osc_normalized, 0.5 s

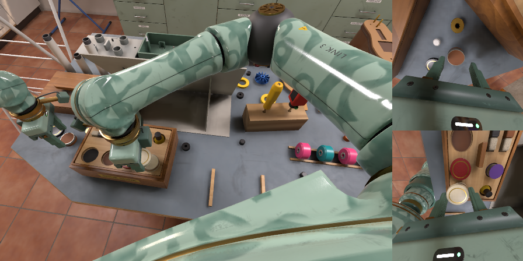R 346 44 139, 0 0 -100, 97 -25 0, 50. L 552 282 47, -2 0 -100, -100 3 2, 59. Base. Head -20 59. Camera 125 -23 572, 48 -18 -86, -34 -94 0

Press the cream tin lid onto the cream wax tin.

[0.001, -0.069, -0.127, 0.000, 0.000, 0.000, 0.29, 0.000, 0.000, 0.000, 0.000, 0.000, 0.000, -0.07, 0.000, 0.000, 0.000, 0.000, 0.000]
